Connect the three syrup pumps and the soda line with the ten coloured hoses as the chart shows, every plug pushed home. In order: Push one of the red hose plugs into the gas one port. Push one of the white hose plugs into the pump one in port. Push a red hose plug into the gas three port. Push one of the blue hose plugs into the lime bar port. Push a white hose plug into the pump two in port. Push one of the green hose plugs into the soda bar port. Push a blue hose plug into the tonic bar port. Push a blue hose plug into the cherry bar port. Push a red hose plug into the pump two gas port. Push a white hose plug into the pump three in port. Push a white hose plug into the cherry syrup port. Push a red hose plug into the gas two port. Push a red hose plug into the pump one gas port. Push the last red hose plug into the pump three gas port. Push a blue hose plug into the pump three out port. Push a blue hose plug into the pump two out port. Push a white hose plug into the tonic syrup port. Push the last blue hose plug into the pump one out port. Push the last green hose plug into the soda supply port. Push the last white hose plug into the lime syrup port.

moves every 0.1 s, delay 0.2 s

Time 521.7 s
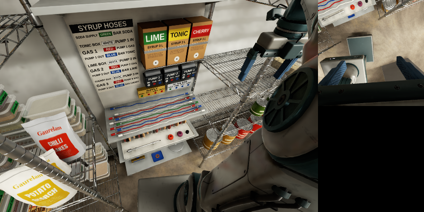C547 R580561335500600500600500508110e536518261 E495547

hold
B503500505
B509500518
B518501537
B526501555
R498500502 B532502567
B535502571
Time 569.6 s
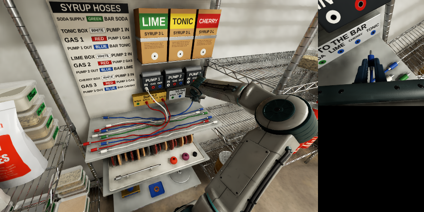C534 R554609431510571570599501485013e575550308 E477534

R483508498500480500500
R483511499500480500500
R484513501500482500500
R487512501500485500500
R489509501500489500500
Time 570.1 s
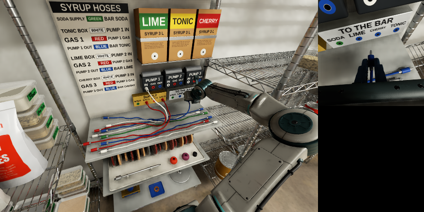C534 R545612429486571569598500519013e586559307 E477534

R493506500500492500500
hold
R499501500
hold
hold
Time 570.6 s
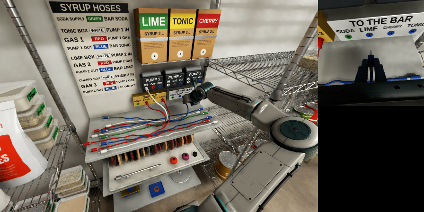C534 R541616429476571567594500534013e591568310 E477534

hold
R496497509
R492495518
R491496522
R493498519
R495499515
R496500512
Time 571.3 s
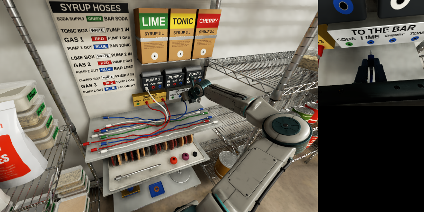C534 R539614435476571566594500534013e589569315 E477534

R497500509
R497500509
R496500510
R496500511
R496500511
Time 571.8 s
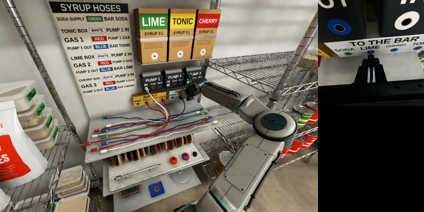C534 R537614441476571566594500533013e586570321 E477534

R495500511
R496500509
R496500509
R495500509
hold
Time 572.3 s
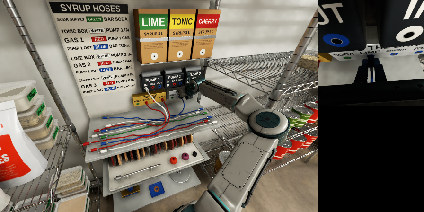C534 R537614443477572565594500533013e584571324 E477534

hold
hold
R499500503
R501500499
R502500498
hold
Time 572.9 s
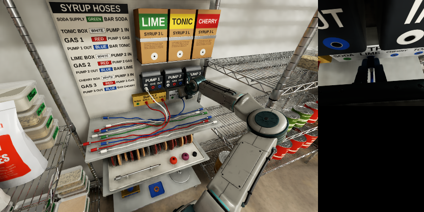C534 R537614444477572565594500533013e584571324 E477534

hold
R501500498
hold
hold
R502500498
R502500499499500500515
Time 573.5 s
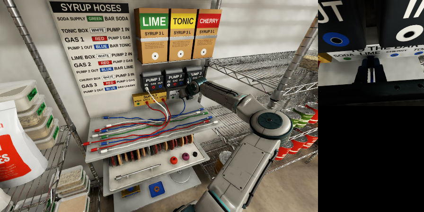C534 R537614443476570567594500533013e585571322 E477534

R501500500499500500511
hold
R498500501
R498500500
hold
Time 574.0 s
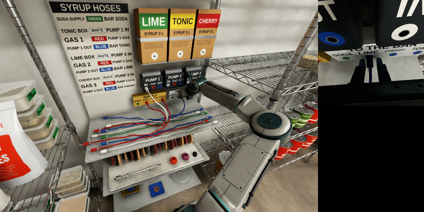C534 R538614443476571566594500534023e585572323 E477534

R499499500
hold
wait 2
R504491490
R507481480500501500500
R511476473501507500500
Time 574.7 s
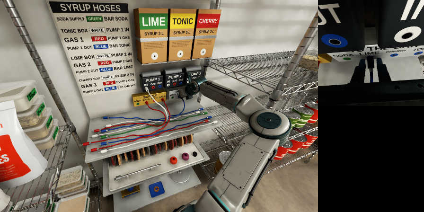C534 R537614443476571566594500534024e585571323 E477534

R512480475500513500494
R511488481500518500500e484465476
R509494488500520500500
R508499492500520500500
R507498492500520500500
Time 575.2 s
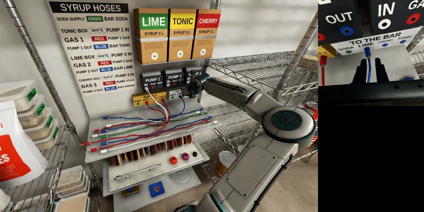C534 R542605433487570570598500519018e583559311 E477534

R508499491500521500500
R508499491500521500500
R508499491500521500500
R509499491500521500500
R508499491500521500500
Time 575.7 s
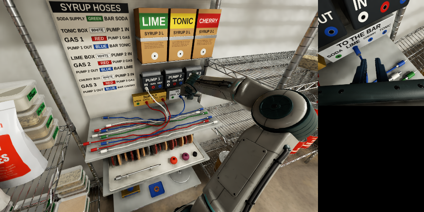C534 R546605429512570570599500483018e569544307 E477534

R508499490500521500500
R508500490500521500500
R508500491500521500500
R509502493500521501500
R509504494499521501500
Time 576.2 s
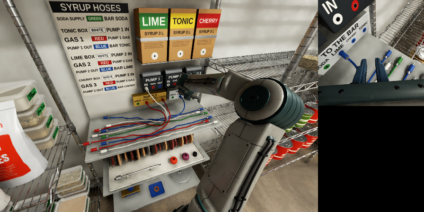C534 R551605424536570561586500449018e557539308 E477534

R510507495499521500500
R510509497500521500500
R511512499500521500500
R511514501500520500500
R510515502500518500500
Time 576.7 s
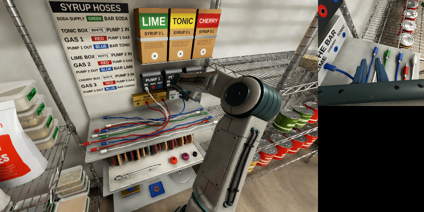C534 R556607421555571544562500422018e553541316 E477534

R509513502500516500500
R507510502500512500500
R504507502500508500500
R502504501500504500500
hold
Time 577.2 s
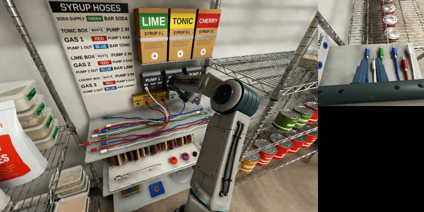C534 R560613422566571526537500407018e552548327 E477534

hold
hold
R502511498500501500500e506505503
R504522497500502500500e512511507
R506532497500502500500e513515510
R505533498500502500500e509513510
